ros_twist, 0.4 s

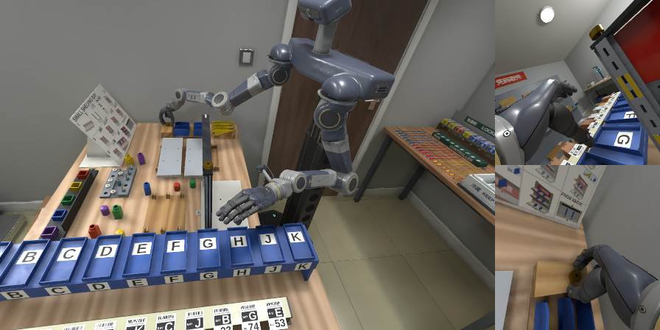R 583 -580 861, 0 0 -100, 75 -66 0, 42, tips 15 18 124, 23 76 125, 6 76 125, -10 40 66, -21 39 59. L 481 391 1071, 74 22 -63, -58 -26 -77, 96, tips 15 12 123, 21 -106 124, 4 -106 125, -13 -107 122, -28 -104 102. Base. Camera 638 808 1610, -33 -72 -61, -94 34 10

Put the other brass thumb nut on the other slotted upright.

right_twist: {linear: {x: -0.001, y: 0.000, z: -0.002}, angular: {x: 0.00, y: 0.00, z: 0.00}}
right_gripper: {position: 0.033}
right_thumb: {thumb_x: 0.001, thumb_y: 0.013, thumb_z: 0.000}
right_index: {index_x: 0.000, index_y: -0.010, index_z: 0.000}
right_middle: {middle_x: -0.001, middle_y: -0.011, middle_z: 0.001}
right_ring: {ring_x: 0.000, ring_y: 0.000, ring_z: 0.000}
right_little: {little_x: 0.000, little_y: 0.000, little_z: 0.000}
left_twist: {linear: {x: 0.000, y: 0.000, z: 0.000}, angular: {x: 0.00, y: 0.00, z: 0.00}}
left_gripper: {position: 0.096}
left_thumb: {thumb_x: 0.000, thumb_y: 0.000, thumb_z: 0.000}
left_index: {index_x: 0.000, index_y: 0.000, index_z: 0.000}
left_middle: {middle_x: 0.000, middle_y: 0.000, middle_z: 0.000}
left_ring: {ring_x: 0.000, ring_y: 0.000, ring_z: 0.000}
left_little: {little_x: 0.000, little_y: 0.000, little_z: 0.000}
cmd_vel: {linear: {x: 0.000, y: 0.000}, angular: {z: 0.000}}
